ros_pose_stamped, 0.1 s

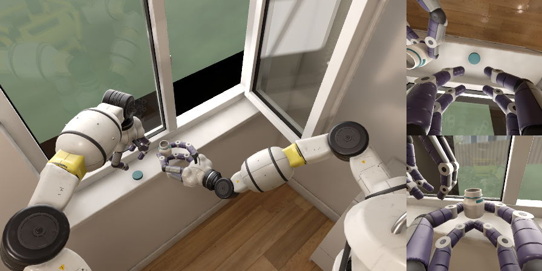R 896 213 57, 82 56 -12, 56 -83 0, 47, tips 29 -37 234, 29 36 233, -29 9 234, -29 -10 234. L 889 382 118, 15 8 -98, -49 87 -1, 51, tips 30 38 235, 29 -39 235, -29 -37 234, -29 37 234. Camera 75 298 1038, 66 -21 -72, -31 -95 0
right_pose: {position: {x: 0.8961, y: 0.2128, z: 0.0573}, orientation: {x: -0.714, y: -0.219, z: -0.636, w: 0.194}}
right_gripper: {position: 0.0472}
right_thumb: {thumb_x: 0.0287, thumb_y: -0.0370, thumb_z: 0.2340}
right_index: {index_x: 0.0295, index_y: 0.0358, index_z: 0.2333}
right_middle: {middle_x: -0.0295, middle_y: 0.0085, middle_z: 0.2341}
right_ring: {ring_x: -0.0295, ring_y: -0.0102, ring_z: 0.2340}
left_pose: {position: {x: 0.8895, y: 0.3821, z: 0.1175}, orientation: {x: -0.251, y: 0.964, z: 0.018, w: 0.085}}
left_gripper: {position: 0.0515}
left_thumb: {thumb_x: 0.0296, thumb_y: 0.0382, thumb_z: 0.2352}
left_index: {index_x: 0.0295, index_y: -0.0389, index_z: 0.2351}
left_middle: {middle_x: -0.0295, middle_y: -0.0374, middle_z: 0.2344}
left_ring: {ring_x: -0.0295, ring_y: 0.0375, ring_z: 0.2344}

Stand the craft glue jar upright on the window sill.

right_pose: {position: {x: 0.8958, y: 0.2124, z: 0.0578}, orientation: {x: -0.714, y: -0.219, z: -0.636, w: 0.194}}
right_gripper: {position: 0.0324}
right_thumb: {thumb_x: 0.0290, thumb_y: -0.0149, thumb_z: 0.2269}
right_index: {index_x: 0.0305, index_y: 0.0038, index_z: 0.2223}
right_middle: {middle_x: -0.0295, middle_y: -0.0263, middle_z: 0.2150}
right_ring: {ring_x: -0.0295, ring_y: 0.0237, ring_z: 0.2161}
left_pose: {position: {x: 0.8958, y: 0.3573, z: 0.1605}, orientation: {x: -0.251, y: 0.964, z: 0.023, w: 0.084}}
left_gripper: {position: 0.0503}
left_thumb: {thumb_x: 0.0295, thumb_y: 0.0378, thumb_z: 0.2353}
left_index: {index_x: 0.0295, index_y: -0.0388, index_z: 0.2350}
left_middle: {middle_x: -0.0295, middle_y: -0.0375, middle_z: 0.2342}
left_ring: {ring_x: -0.0295, ring_y: 0.0375, ring_z: 0.2342}
